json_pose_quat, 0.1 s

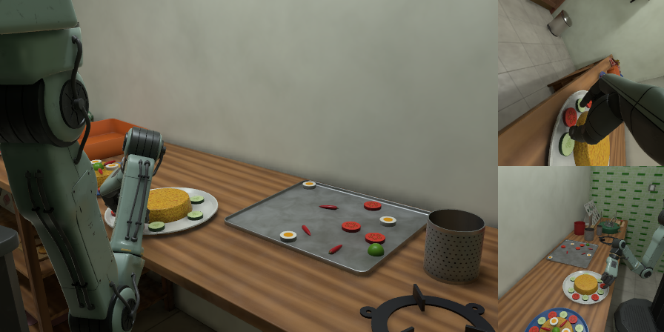R 467 228 44, 42 2 -91, -4 100 1, 31, tips 19 21 148, 19 91 150, 8 52 88, -13 48 78. Base. Camera -354 -586 547, 82 47 -33, 49 -87 -4
{"arm": {"position": [0.467, 0.228, 0.044], "rotation": [0.213, -0.018, 0.977, 0.007], "gripper": 0.031, "thumb": [0.019, 0.021, 0.148], "index": [0.019, 0.091, 0.150], "middle": [0.008, 0.052, 0.088], "ring": [-0.013, 0.048, 0.078]}, "base": [0.000, 0.000, 0.000]}

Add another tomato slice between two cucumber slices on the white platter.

{"arm": {"position": [0.473, 0.215, 0.062], "rotation": [0.209, 0.004, 0.978, 0.006], "gripper": 0.035, "thumb": [0.019, 0.019, 0.148], "index": [0.019, 0.092, 0.150], "middle": [0.007, 0.052, 0.089], "ring": [-0.013, 0.048, 0.079]}}
